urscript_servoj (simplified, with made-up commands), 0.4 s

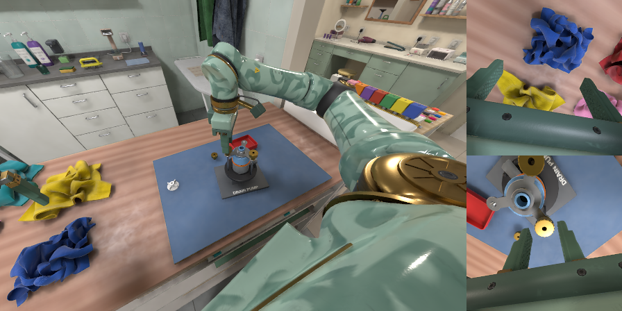R joints 85 57 -65 119 -140 135 150, 417 -263 199, 0 -1 -100, -64 77 0, 37. L joints 108 41 -95 91 135 -112 87, 525 222 206, 0 0 -100, 0 100 0, 110. Torso joints 327. Base. Head -40 46. Camera 132 -51 514, 54 -44 -72, -64 -77 0
right: servoj([1.4824, 0.9950, -1.1329, 2.0786, -2.4368, 2.3632, 2.6220])
right: rq_move(168)
left: servoj([1.8844, 0.7123, -1.6556, 1.5868, 2.3519, -1.9598, 1.5128])
left: rq_move(0)
set_torso([0.327])
set_base([0.000, 0.000, 0.0000])
set_head([-0.6914, 0.8002])

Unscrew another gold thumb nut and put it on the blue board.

right: servoj([1.4258, 1.0010, -1.1287, 2.0921, -2.4502, 2.3157, 2.6475])
